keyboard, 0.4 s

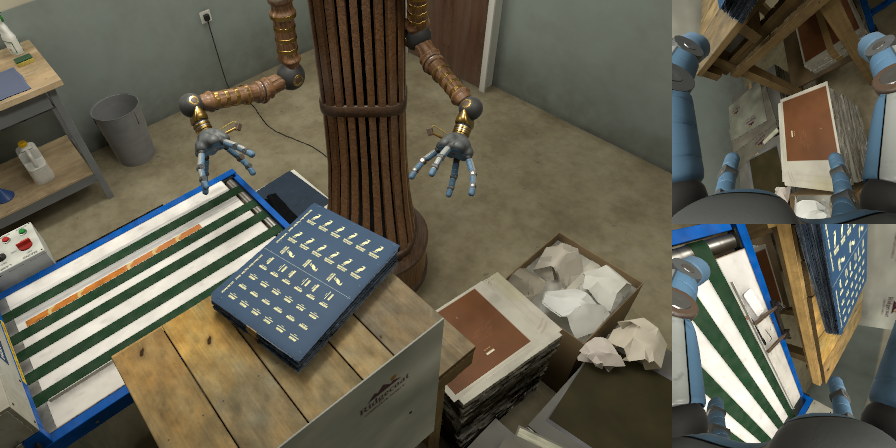R -479 1176 1359, 41 62 -66, -53 -43 -73, 195, tips 0 -110 179, 143 0 159, 0 109 179, -143 0 159. L 239 1261 1349, -43 53 -73, -83 8 55, 195, tips 0 110 179, 110 0 179, 0 -110 179, -110 0 179. Camera 2322, -7 73 68, 100 10 0

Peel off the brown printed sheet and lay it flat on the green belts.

R> d12 r1 s11 i2 j3 x14 thumb 0 11 0 middle 0 -11 0 L> d2 s4 i2 q1 l2 x14 thumb 0 -12 0 index -12 0 0 middle 0 12 0 ring 12 0 0
